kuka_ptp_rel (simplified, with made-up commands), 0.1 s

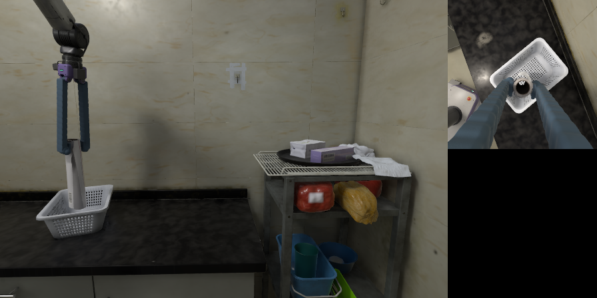R joints 44 33 89 9 54 -66, 620 -492 340, 13 5 -99, 30 -95 0, 47. Torso joints 208. Camera -461 -223 489, 69 -71 -17, -72 -69 -1

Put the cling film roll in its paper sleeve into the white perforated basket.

PTP_REL {A1 0.02, A2 -0.16, A3 -0.30, A4 -0.04, A5 0.46, A6 0.06}
GRIP(38.2)
